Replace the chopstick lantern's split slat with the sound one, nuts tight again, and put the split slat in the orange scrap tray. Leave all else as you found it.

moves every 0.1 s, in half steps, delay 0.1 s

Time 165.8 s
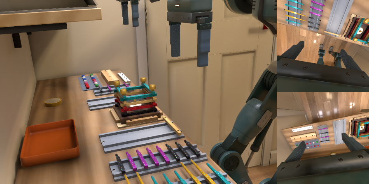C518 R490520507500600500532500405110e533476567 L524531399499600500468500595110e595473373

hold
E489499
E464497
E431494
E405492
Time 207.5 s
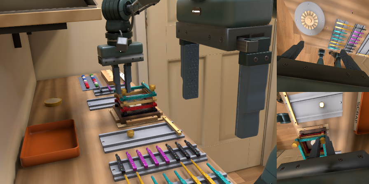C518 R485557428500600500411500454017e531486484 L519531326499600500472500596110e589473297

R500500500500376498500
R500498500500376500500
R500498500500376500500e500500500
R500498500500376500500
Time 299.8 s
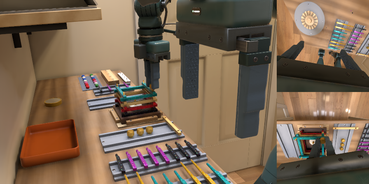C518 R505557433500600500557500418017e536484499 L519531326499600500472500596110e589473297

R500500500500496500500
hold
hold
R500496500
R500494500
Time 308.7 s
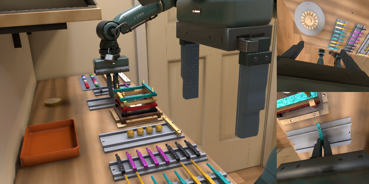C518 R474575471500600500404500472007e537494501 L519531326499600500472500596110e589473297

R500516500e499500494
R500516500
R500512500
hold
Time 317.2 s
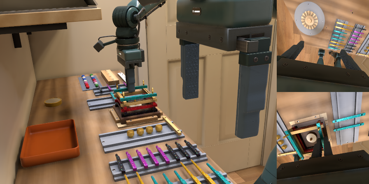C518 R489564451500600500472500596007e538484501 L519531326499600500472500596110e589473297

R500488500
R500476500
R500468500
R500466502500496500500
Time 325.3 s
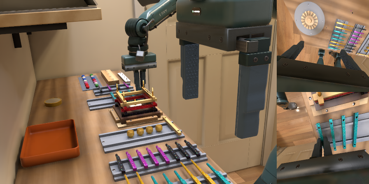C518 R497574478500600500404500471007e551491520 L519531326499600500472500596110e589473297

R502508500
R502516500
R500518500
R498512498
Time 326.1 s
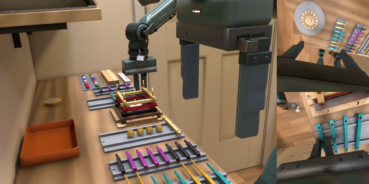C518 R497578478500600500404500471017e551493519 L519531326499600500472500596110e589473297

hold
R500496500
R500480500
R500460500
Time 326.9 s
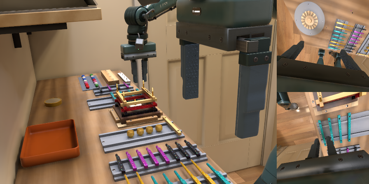C518 R497563478500600500404500471022e553490522 L519531326499600500472500596110e589473297

R508442446e487472484
R514476414e466472464
R517496399
R518502397
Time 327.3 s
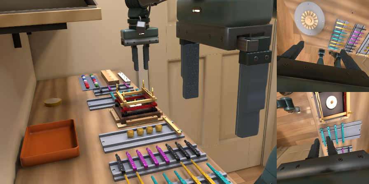C518 R499552464500600500404500471022e551484518 L519531326499600500472500596110e589473297

R517512401
R516524413
R510542445
R504556479
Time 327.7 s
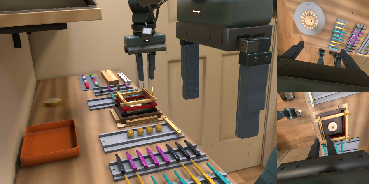C518 R502555445500600501404500471022e541483507 L519531326499600500472500596110e589473297

R502552498
R500538500
R500518500
hold
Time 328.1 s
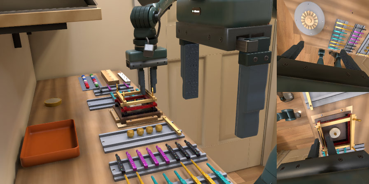C518 R502565444500600500404501471022e539487504 L519531326499600500472500596110e589473297

hold
hold
R498500500500500500478
R498500498
hold
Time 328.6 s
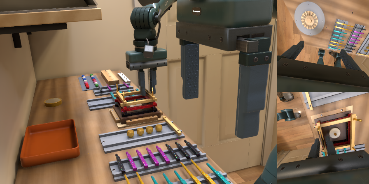C518 R502565444500600500404500471016e539487504 L519531326499600500472500596110e589473297

hold
hold
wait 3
R500494500
R500482500e502488502
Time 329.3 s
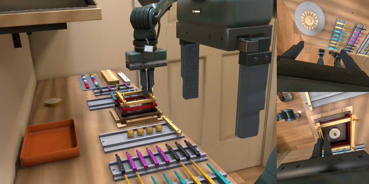C518 R502565444500600500404500471007e539487504 L519531326499600500472500596110e589473297

R500472500e505480503
R500468500
R500468500
R500464500
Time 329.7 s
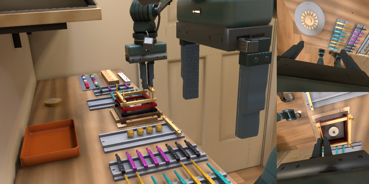C518 R502559444500600500404500471007e540484504 L519531326499600500472500596110e589473297

R490460490499500504500
R470460471496500511500
R447472449494500520500
R430488432491500528500
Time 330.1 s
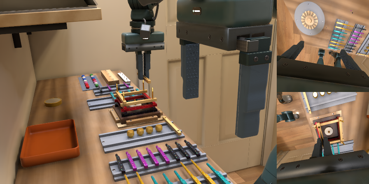C518 R498551440495600498404495471007e540481503 L519531326499600500472500596110e589473297

R422498426490500534500
R420500424489500537500e475500446
R420502424489500535500e477504445
R418510424489498535500e476512440
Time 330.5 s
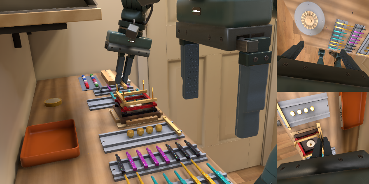C518 R481551424472596492408470473007e534481493 L519531326499600500472500596110e589473297

R419528432490498531500
R421548442491500526500
R423564450492500522500
R426566453493500518500
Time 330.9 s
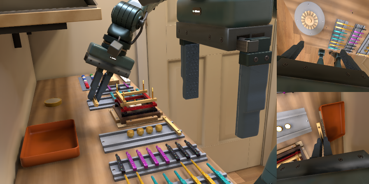C518 R465558411453587486416451475007e529486480 L519531326499600500472500596110e589473297

R426560457496500513500
R430544467
R442532477
R456522484500500500500
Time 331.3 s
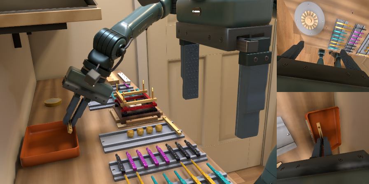C518 R450568403447584485420445476007e527498465 L519531326499600500472500596110e589473297

R474512491
R487504496
R496502501500500500500
hold
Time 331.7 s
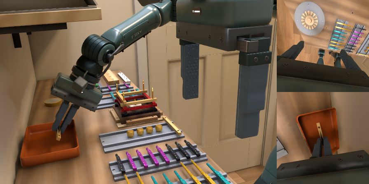C518 R445571401448584485420445476007e528503456 L519531326499600500472500596110e589473297

hold
hold
R496504499500500498500
R494508499501500496500
R496516499501500496500
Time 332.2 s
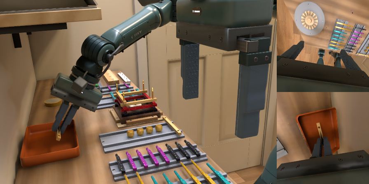C518 R444571401448584484419446476007e528503456 L519531326499600500472500596110e589473297

R498522498501500496500
R500522498501500496500
R500518500501500496500
R500510500
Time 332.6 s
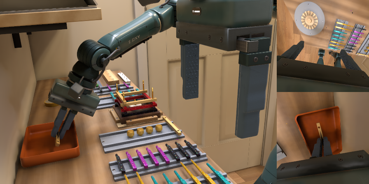C518 R444575401451586485418449475007e529507451 L519531326499600500472500596110e589473297

R500506500500500500510
R500502500500500500507
hold
R500500500
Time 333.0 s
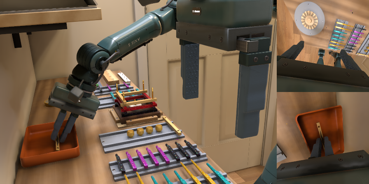C518 R444577401452587485417450475014e530508450 L519531326499600500472500596110e589473297

R502496500
R504478501500500502500
R509460504499500506500
R529454513498500509500
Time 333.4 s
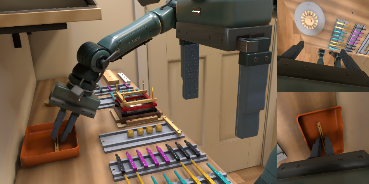C518 R444575401452586485417450475014e529507451 L519531326499600500472500596110e589473297

R551462521497500507500
R565464528498500502508e497440580 Le500500500
R575454538502500491500
R582442545506500480500
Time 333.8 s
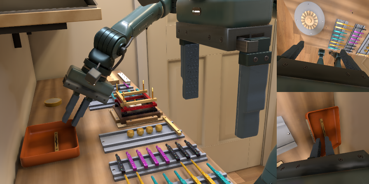C518 R453566405447584484420445476015e527495467 L519531326499600500472500596110e589473297

R585438547509500474500
R587444540509500472500
R599462525510500469500
R610484509510500467500
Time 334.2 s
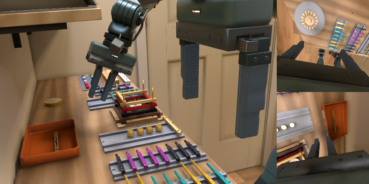C518 R471554414461591488413459474022e530484482 L519531326499600500472500596110e589473297

R613496496510500467500e505480503
R616502489510500467500e503480495
R616504489510500469500
R614512490510500469500
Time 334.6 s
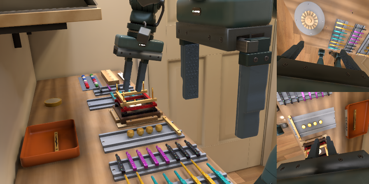C518 R494552414482598494406481472022e531480484 L519531326499600500472500596110e589473297

R596534489508500476500
R574560492505500483500
R540576496502500489500
R514574499
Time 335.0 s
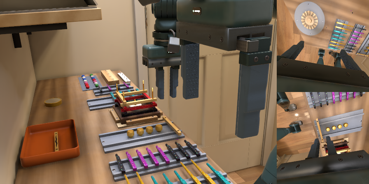C518 R515559412498600499404498471022e530482482 L519531326499600500472500596110e589473297

R502560500
R500538498
R500518500
hold
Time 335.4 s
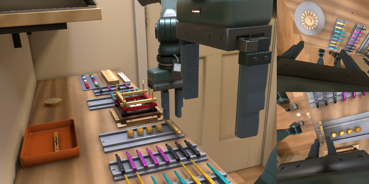C518 R516571412500600500404500471022e529488479 L519531326499600500472500596110e589473297

hold
hold
R496512499
R494526499
R496530499
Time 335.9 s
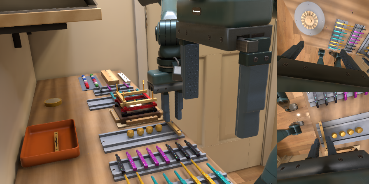C518 R516573412500600500404500471022e529489479 L519531326499600500472500596110e589473297

R498524498
R500514500
R500506500500500500478
hold
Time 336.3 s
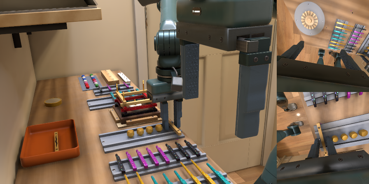C518 R515578411500600500404500471022e529492478 L519531326499600500472500596110e589473297

hold
hold
R498496500
R498478500e502482502
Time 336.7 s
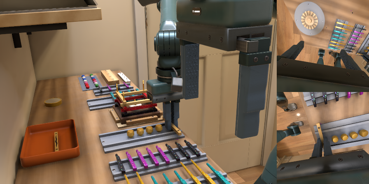C518 R515578411500600500404500471007e529492478 L519531326499600500472500596110e589473297

R500456500e503470506
R502428500
R498410502
R493404514
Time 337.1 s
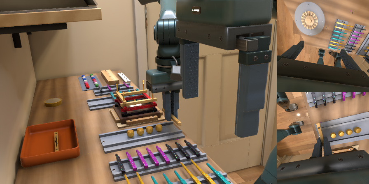C518 R515569411500600500404500471007e529487479 L519531326499600500472500596110e589473297

R488410531
R475440562
R464476587
R458496598e528502572
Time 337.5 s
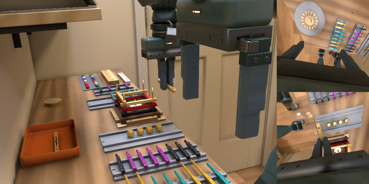C518 R513552418500600499404500471007e533480488 L519531326499600500472500596110e589473297

R458502598e532500567
R466506584e527506554
R471516569
R482524542
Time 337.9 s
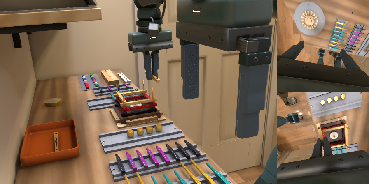C518 R505552438500600499404500471007e539481502 L519531326499600500472500596110e589473297

R492528520
R499518504
hold
R500500500
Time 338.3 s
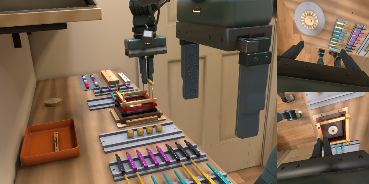C518 R502556444500600500404500471007e540483505 L519531326499600500472500596110e589473297

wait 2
R500502498
hold
R500506498
R500510500
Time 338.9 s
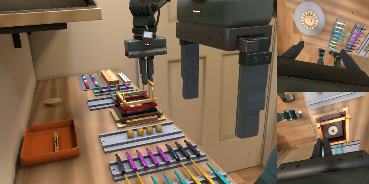C518 R502557443500600500404500471007e540483505 L519531326499600500472500596110e589473297

R500512500
R500510500
R500512500
R500514500
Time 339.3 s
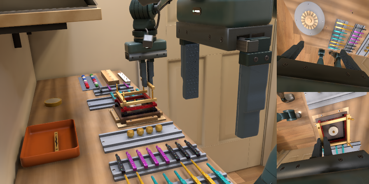C518 R502559443500600500404500471007e540484505 L519531326499600500472500596110e589473297

R500512500
R500510500
R500510500
R500512500
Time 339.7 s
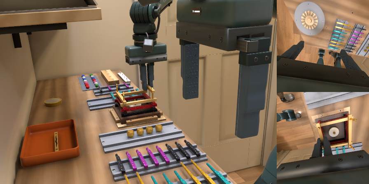C518 R502562443500600500404500471007e539485504 L519531326499600500472500596110e589473297

R500512500
R500512500
R500510500
R500510500
